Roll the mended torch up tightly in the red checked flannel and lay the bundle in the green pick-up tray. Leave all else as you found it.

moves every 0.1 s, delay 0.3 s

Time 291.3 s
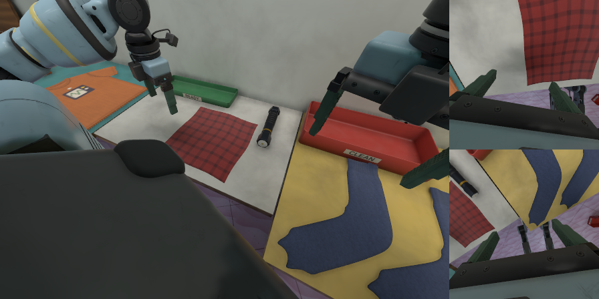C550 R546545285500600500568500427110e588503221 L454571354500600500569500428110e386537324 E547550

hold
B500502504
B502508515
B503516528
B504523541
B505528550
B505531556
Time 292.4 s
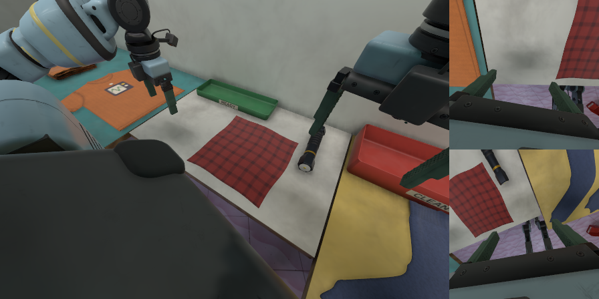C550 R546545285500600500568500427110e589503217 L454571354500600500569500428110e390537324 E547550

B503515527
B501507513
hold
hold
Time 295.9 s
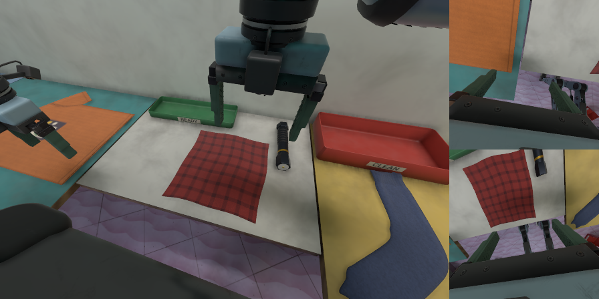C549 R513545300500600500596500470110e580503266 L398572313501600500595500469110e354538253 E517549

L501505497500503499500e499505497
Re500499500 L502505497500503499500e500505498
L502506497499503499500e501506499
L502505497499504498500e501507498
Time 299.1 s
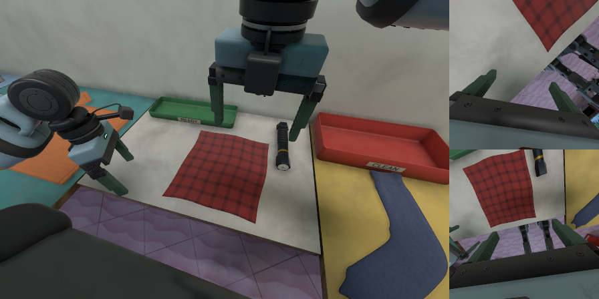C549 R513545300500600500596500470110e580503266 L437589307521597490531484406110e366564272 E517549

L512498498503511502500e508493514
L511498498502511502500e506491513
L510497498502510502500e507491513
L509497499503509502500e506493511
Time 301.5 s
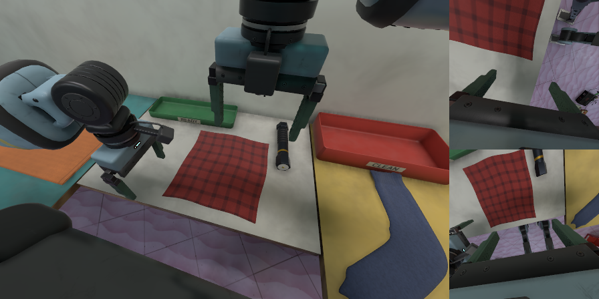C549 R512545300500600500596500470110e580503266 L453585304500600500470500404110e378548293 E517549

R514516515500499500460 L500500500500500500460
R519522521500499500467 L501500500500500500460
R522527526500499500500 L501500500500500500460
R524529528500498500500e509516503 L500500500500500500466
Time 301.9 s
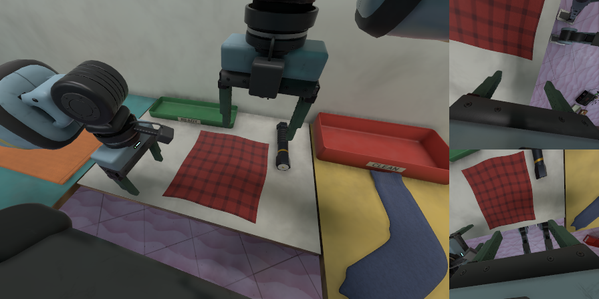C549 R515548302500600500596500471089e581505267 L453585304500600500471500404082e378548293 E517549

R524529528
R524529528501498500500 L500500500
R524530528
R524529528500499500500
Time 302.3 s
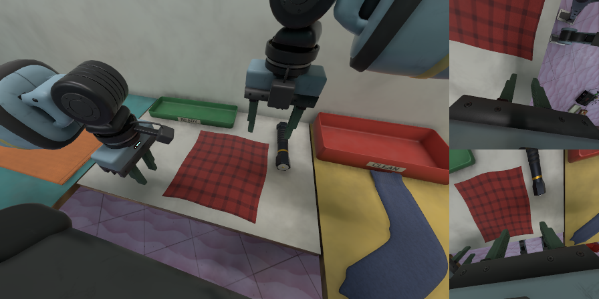C549 R525560314500600500596500473063e586512268 L453585304500600500471500404026e379548293 E517549

R525529528500498500500
R524529528
R522528526501499500500e497514504
R520525523501499500500
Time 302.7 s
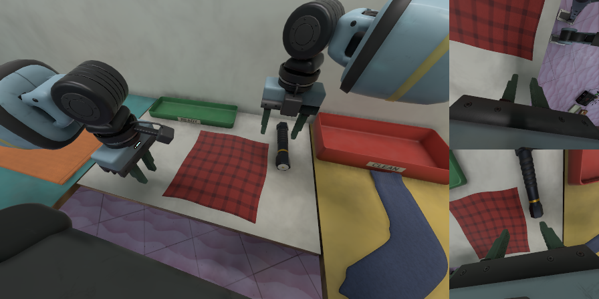C549 R536573326500600499597500476063e588521270 L453585304500600500471500404026e379548293 E517549

R515518517501499500500
R509512511500499500500
R504505506 L500500500
hold
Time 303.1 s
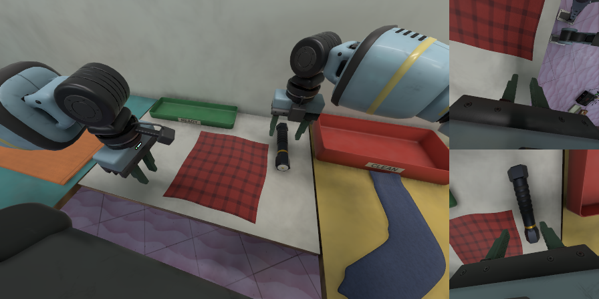C549 R544584336500600500597500478063e587529272 L453586304500600500470500404026e379548293 E517549

hold
R502504501
R503510503
R504517504
R503522504
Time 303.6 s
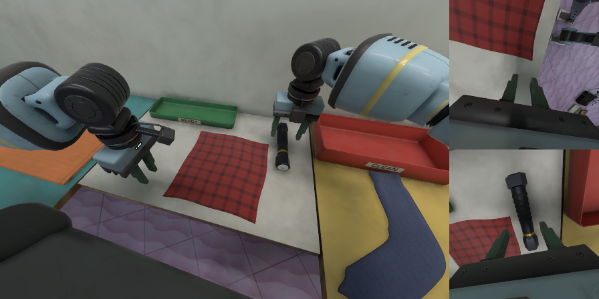C549 R547588339500600500598500478063e586531273 L453586304500600500471500404026e379548293 E517549

R502524503
R501523501
R500518500
R500512500
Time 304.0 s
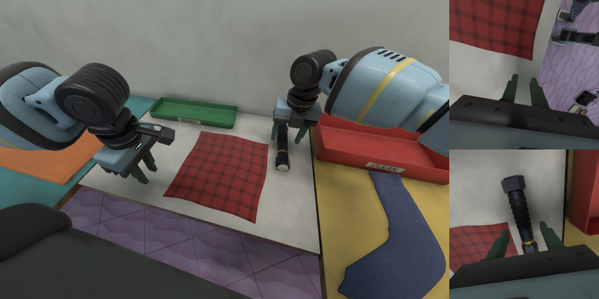C549 R548594341500600500598500478063e585535273 L453586304500600500471500404026e379548293 E517549

R500505500
hold
R500500500
R500500500500500500460
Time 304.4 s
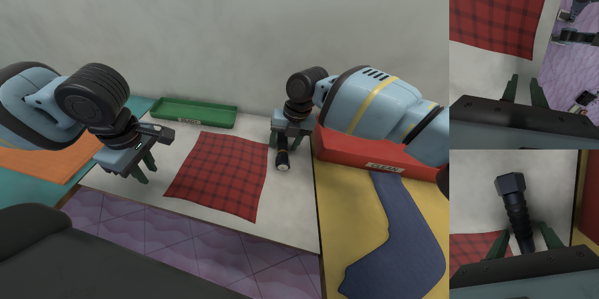C549 R549602341500600500598500478063e585540273 L453586304500600500471500404026e379548293 E517549

R500500500500500500460
R500500500500500500460
R500500500500500500460
R500500500500500500490
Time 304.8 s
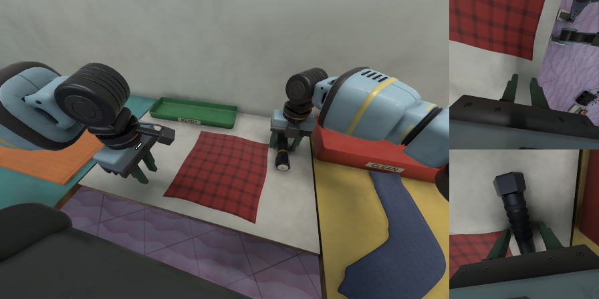C549 R549603341500600500598500478052e585540273 L453586304500600500471500404026e379548293 E517549

R500500500500500500490
R500500500500500500490
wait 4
R499497500500497500500
R499492500500494500500
R498485499500490500500e501488499
R497481498500486500500
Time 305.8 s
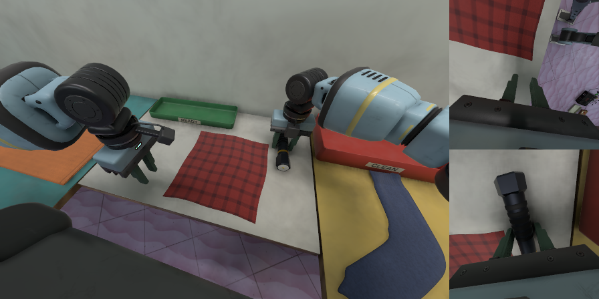C549 R549603341500600500598500478043e585540273 L453586304500600500471500404026e379548293 E517549

R493481496500483500500
R487483494500482500500
R480490490500482500500
R474495487500482500500
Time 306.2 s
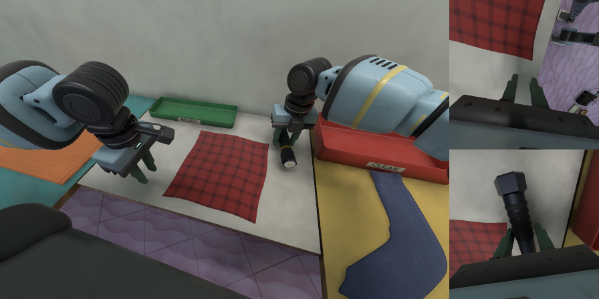C549 R547596340500600500600500497043e585536273 L453586304500600500471500404026e379548293 E517549

R471498485500482500500
R469499485500482500500
R469499484500482500500e490495503
R469499484500482500500
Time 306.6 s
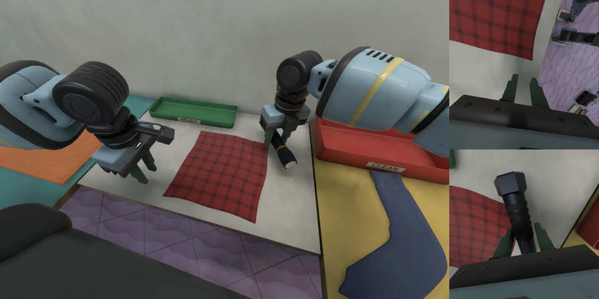C549 R538592335500600500597500525043e584534273 L453586304500600500471500404026e379548293 E517549

R469499484500482500500
R468500484500482500500
R469499485500483500500
R469499484500483500500
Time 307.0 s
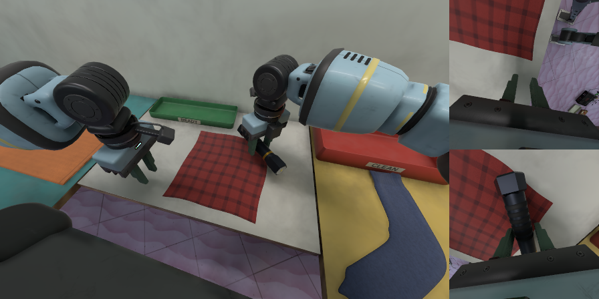C549 R524592329500600500586500550043e580533275 L453586304500600500470500404026e379548293 E517549

R469500484500482500500
R471501486500482501500
R475504488500482501500e486502503
R480508490500482500500e488503502
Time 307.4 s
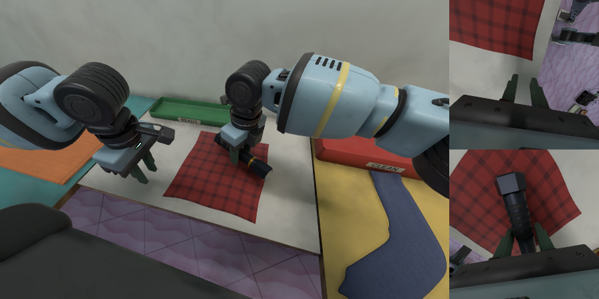C549 R510593322500600500570499572043e573533277 L453586304500600500471500404026e379548293 E517549

R486512492500482500500e490505502
R490513495500483500500
R493515496500487500500
R495513497500490500500
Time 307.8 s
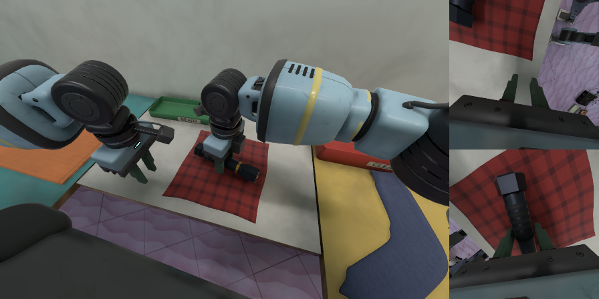C549 R500595316500600500547500588043e567534278 L453585304500600500471500404026e379548293 E517549

R497509499500494500500
R499505500500498500500
R500502500
hold
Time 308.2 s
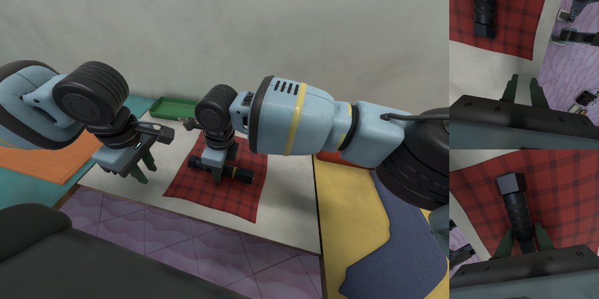C549 R497601315500600500529500596043e564538278 L453586304500600500471500404026e379548293 E517549

R500500500
hold
R500501500500500500510
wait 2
R500499500
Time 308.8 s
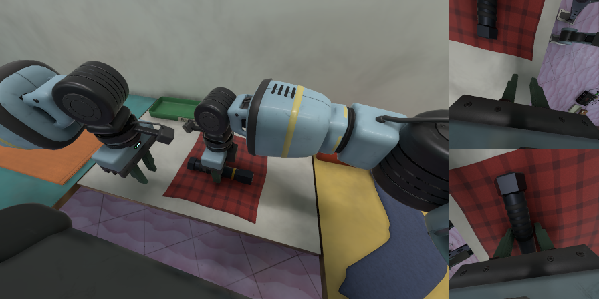C549 R497602315500600500528500596043e564539278 L453586304500600500471500404026e379548293 E517549

hold
hold
R500500500500500500510
R500496500 L503501499
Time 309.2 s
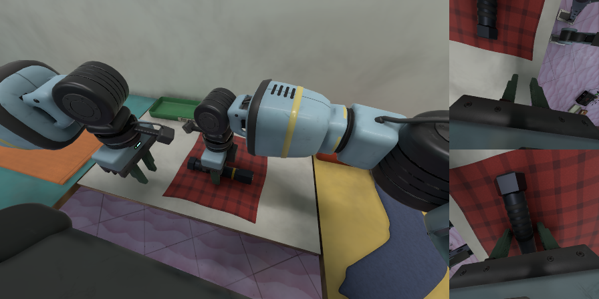C549 R497602315500600500528500596053e564539278 L453586304500600500471500404026e379548293 E517549

R501490500 L506502498
R502483497 L510504497
R505478492 L514506495
R511479482e520485496 L516508494
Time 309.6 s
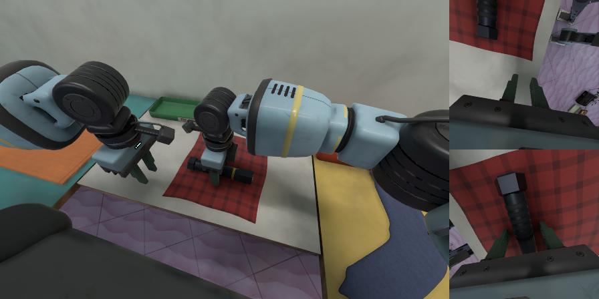C549 R497602315500600500528500596063e564538278 L453586304500600500471500404026e379548294 E517549

R517483472500500500463e528486494 L518510493500499500500
R522489464e533490492 L517512493
R525494460e535493490 L514513494
R525501459e534497489 L509514495
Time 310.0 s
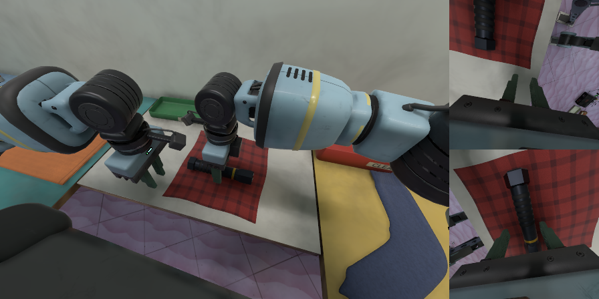C549 R498594312500600500528500596063e569533277 L458588302500600500471500404026e384550298 E517549

R523506462e531500489 L504514496
R518512469 L502513497
R511517478 L500512498
R505520488 L500510500
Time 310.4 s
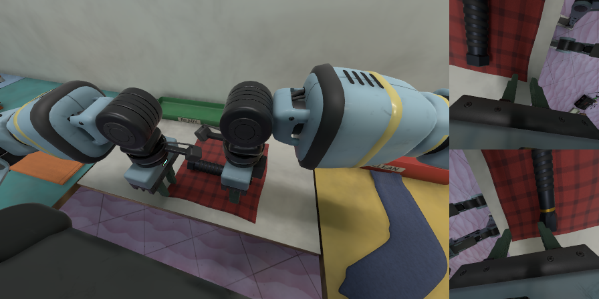C549 R509590294500600501528499596049e584530273 L465594299500600500471500404026e390554301 E517549

R501520495 L500508500
R500515498 L500505500
R500509500 L500503500
R500504500 L500502500
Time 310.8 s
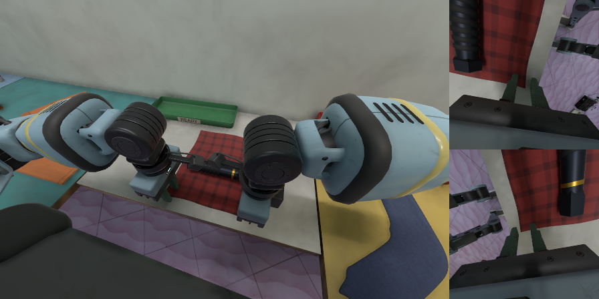C549 R515595284500600500528500596026e590533271 L466599298500600500471500404026e389556300 E517549

hold
hold
hold
R500502500 L500501500
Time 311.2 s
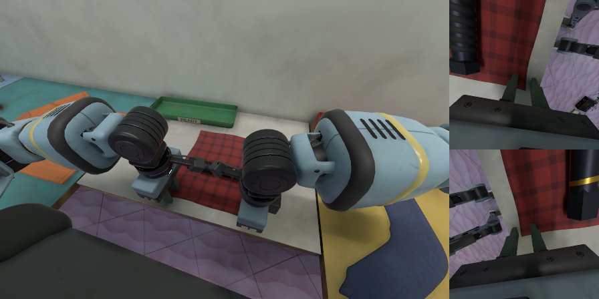C549 R515601283500600500528500596026e590536271 L466601298500600500471500404026e389557300 E517549

R500504500 L500504500
R500505500 L500505500
R500503501 L500504500
R500503501
L500503500
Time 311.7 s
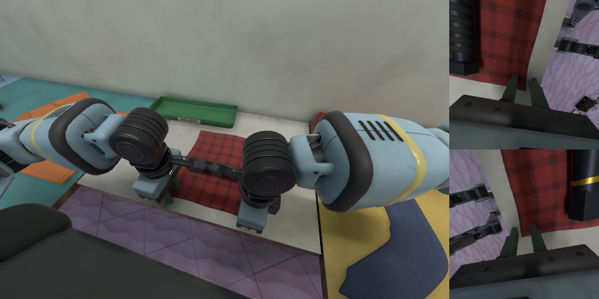C549 R515602283500600500528500596026e590536271 L466601298500600500471500404026e389558300 E517549

L500502500
R500503500
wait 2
R500502500500500500475 L500502500499500500474
hold
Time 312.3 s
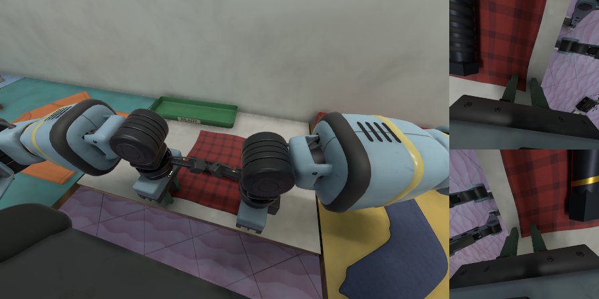C549 R515602284500600500528500596025e590536271 L466602298500600501471501404026e389558300 E517549

hold
hold
hold
hold
hold
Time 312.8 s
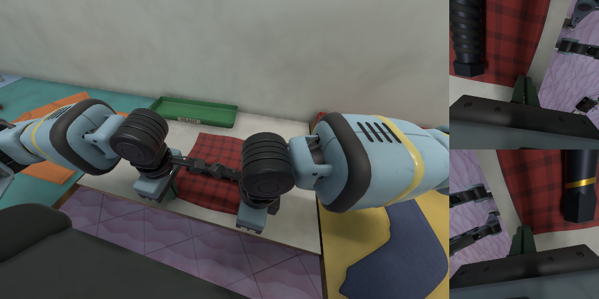C549 R515602284500600501529499596002e590536271 L466602298500600500472500404002e389558300 E517549

hold
R501499501 L499499501
R501494503 L500494502
R502487506499500501500 L501487505
R503482508 L502482508499500501500
R504480513497500501500 L504480514497500502500
R505481517494500501500 L505481518495500502500
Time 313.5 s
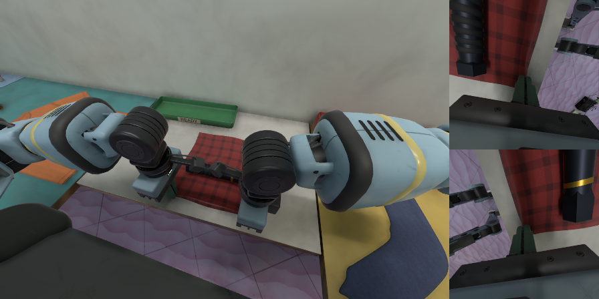C549 R515601284500600500528499596002e590536271 L466601299500600500471500404002e389557300 E517549

R506483521492500502500 L506483521493500502500e510483509
R507486524491500502500 L507486523491499503500e512481510
R507489524490500503500 L507489524490499503500e517480511
R507494523489500504500 L507493524489500504500e518482511
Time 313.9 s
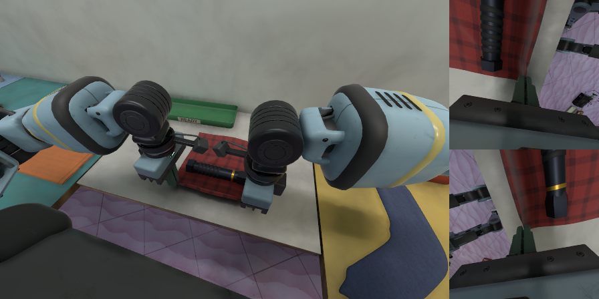C549 R517593290498600495528505596002e591533270 L467592304499600495471495404002e393554303 E517549

R507498522488499504500 L506497523488500504500e519485510
R507501521487499503500 L506501521488500504500e520488509
R506505519487500503500 L505505519488500504500e520491508
R504507516488500503500 L504506517488500503500e522492508
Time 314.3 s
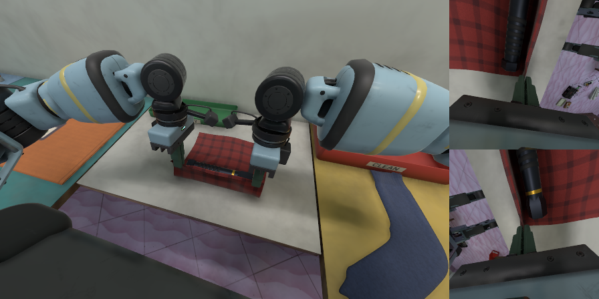C549 R520588300494598480528521594002e589534271 L471587315494598479472479406002e400545308 E517549

R503508512490500503500 L503507513490500503500e519493506
R503508509492500503500 L502508510492500503500e517494505
R502507506494500502500 L502507506494500502500e514496504
R502505503496500501514 L501504503496500501514e507498502
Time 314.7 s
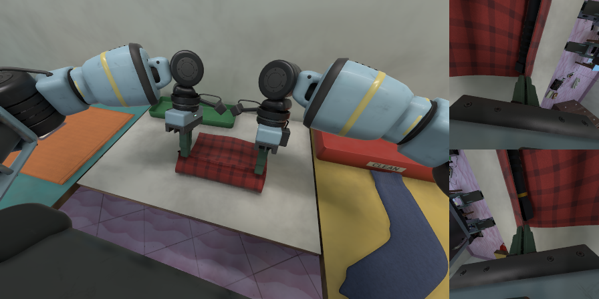C549 R522589308489591461525541588002e582539274 L473589323489591461474459412002e409541312 E517549

R501502501 L500501502e503498501
Le501498500
R500498501 L501496503503500500500
R500499502501500499500 L501495504506500499500
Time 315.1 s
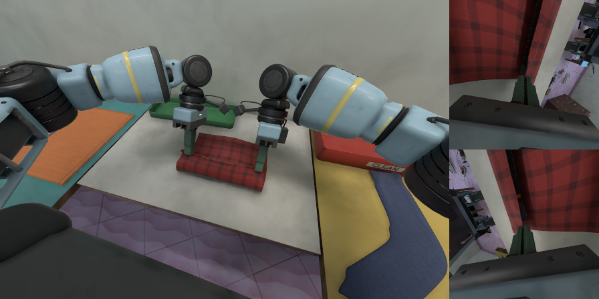C549 R523592311486587452524550583005e577542276 L474592326486587452475450417009e415539313 E517549

R500497503502500499500 L503492506510500497500
R501494504504500499500 L504489507513500496540
R504491505506501498500 L507490502516500495540
R507490506508501498540 L510492494517500494540
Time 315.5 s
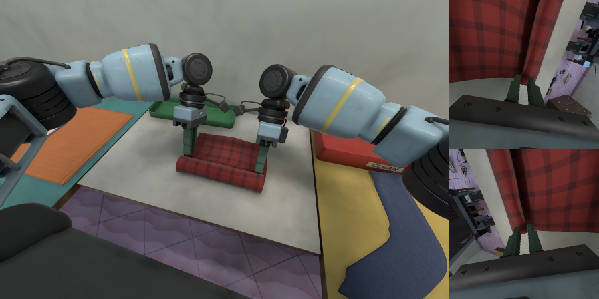C549 R523592312486587452524550583016e577542276 L474591327487589456475454415016e415538313 E517549

R510489506509500498540 L513495485517500494527
R516489506510500497540 L515497479517500495500
R521488505511500496540 L516498475517500495500e494490497
R526489502511500496540 L516498475517500495500
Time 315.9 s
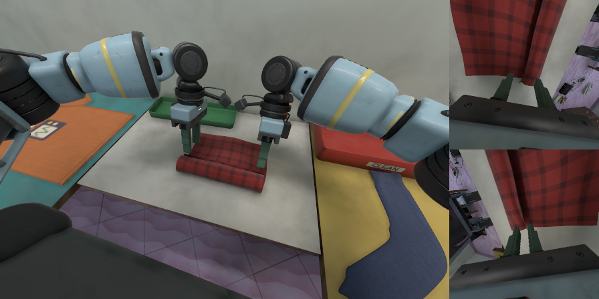C549 R525589314488591460526542587017e579539275 L477587328493597477472476407052e409534311 E517549

R529490501511500497530e529486486 L515499477518500495500
R530491501511500497500e529486484 L516501480518500495500
R530491500511500497500 L516503486517500494500
R529491500510500497500 L515506492516500494500
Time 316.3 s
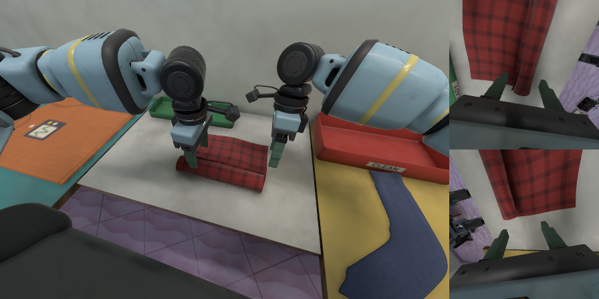C549 R532584316492596473527528592068e589533272 L483585319500600501472501404064e406530310 E517549

R525492500508500497500 L514509497516500495500
R519494501507500498500 L513509499515500496500
R513496501505500499500 L510506499511500497500
R509497500503500499500 L506504499507500498500
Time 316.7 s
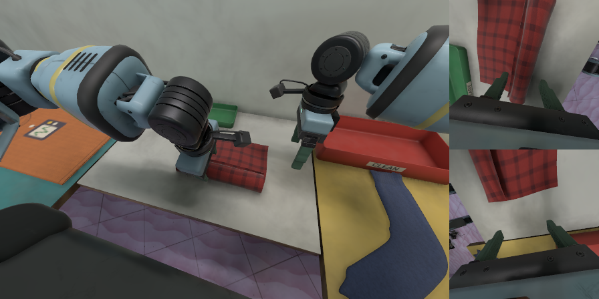C549 R547580316497600492528509596090e601529264 L491586311509595531473532409064e411529311 E517549

L503502500504500499500
R501500500
hold
hold
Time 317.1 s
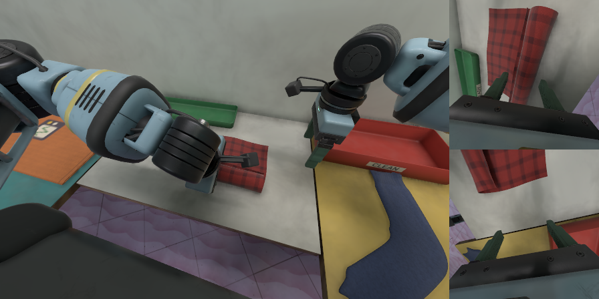C549 R553578316499600500528501596090e606527260 L495589311513588546476548416064e417531313 E517549

L500505502
L501510504500500500490
R500500500 L502515506
L502516507
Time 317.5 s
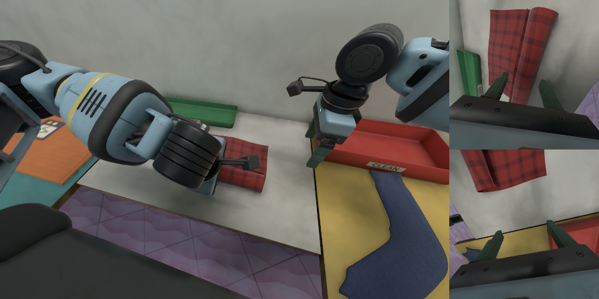C549 R554577316500600500528500596090e607527260 L496589311514586548476550417064e417531313 E517549

L501514505e499505501
L501509503
L501504501
hold
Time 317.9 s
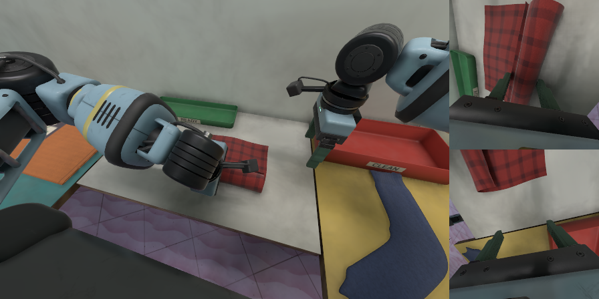C549 R554577316500600500528500596090e607527260 L496596313514587548476550417054e418535314 E517549

hold
L501502500500500500460
L501502500500500500460
L501502500500500499460
L500500500500500499490
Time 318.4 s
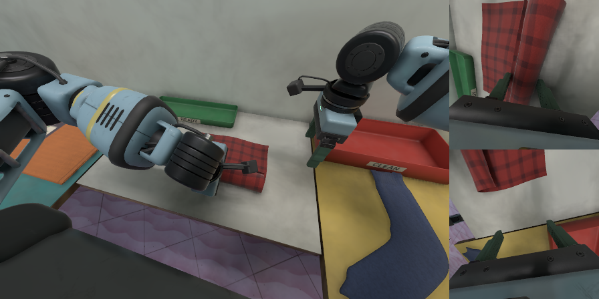C549 R554577316500600500528500596090e607527260 L497597314514587548476550417054e418535314 E517549

L499500500500500500490
L500500500500500500490
hold
hold
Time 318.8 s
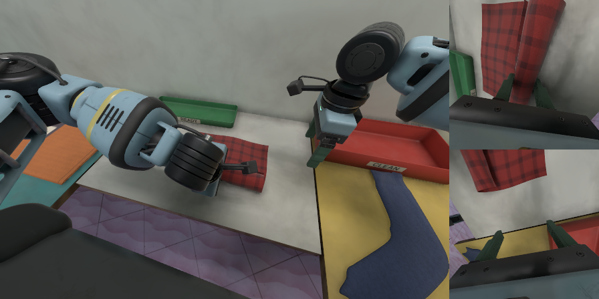C549 R554577316500600500528500596090e607527260 L497597314514586548476550417040e418535314 E517549

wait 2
L500500502490500503500
L500499504479500507500
L501499506469500510500
L502499506464499511500
L503499505463499511500
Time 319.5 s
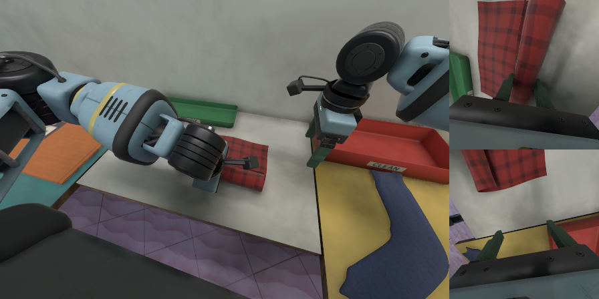C549 R554577316500600500528500596090e607527260 L497597314511591539474541412040e417535314 E517549

L503499505464500510500
L502499505469500508500e527511503
L502499505475500507518
L501499503483500505500
